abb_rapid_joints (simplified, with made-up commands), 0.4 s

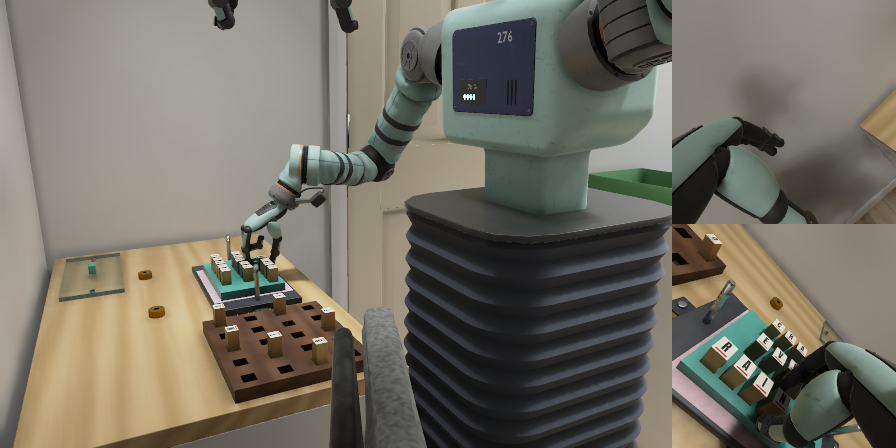R joints 1 41 -21 123 39 -85 66, 387 -264 28, 0 0 -100, 100 -4 0, 16, tips 13 19 104, 13 59 105, 6 37 58. L joints 89 82 -59 110 109 -95 80, 498 266 401, 0 0 -100, -100 0 0, 81, tips 13 10 103, 18 -89 104, 3 -90 105. Torso joints 308. Base. Camera 638 671 350, -39 -89 -25, -92 40 -1
T_ROB_R: MoveAbsJ [1.5,41.3,-20.9,123.3,38.8,-85.3,65.7], v10, fine, tool0;
T_ROB_R: g_MoveTo 16.0;
T_ROB_R: Set_thumb [12.9,19.4,104.1];
T_ROB_R: Set_index [13.0,58.9,105.2];
T_ROB_R: Set_middle [5.6,37.1,57.9];
T_ROB_L: MoveAbsJ [89.4,81.8,-59.4,110.1,109.5,-94.7,80.0], v10, fine, tool0;
T_ROB_L: g_MoveTo 80.6;
T_ROB_L: Set_thumb [12.7,10.3,103.3];
T_ROB_L: Set_index [17.8,-89.0,104.3];
T_ROB_L: Set_middle [3.4,-89.5,105.2];
Set_torso [308.3];
Set_base [0.0,0.0,0.0];

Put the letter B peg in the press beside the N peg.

T_ROB_R: MoveAbsJ [5.4,39.2,-20.1,128.9,44.9,-98.2,71.1], v150, fine, tool0;
T_ROB_R: g_MoveTo 16.2;
T_ROB_R: Set_thumb [13.1,18.6,104.1];
T_ROB_R: Set_index [13.1,59.0,105.2];
T_ROB_R: Set_middle [5.6,36.9,62.4];
T_ROB_L: MoveAbsJ [89.4,81.8,-59.4,110.1,109.4,-94.6,79.9], v10, fine, tool0;
Set_base [0.2,0.0,0.0];
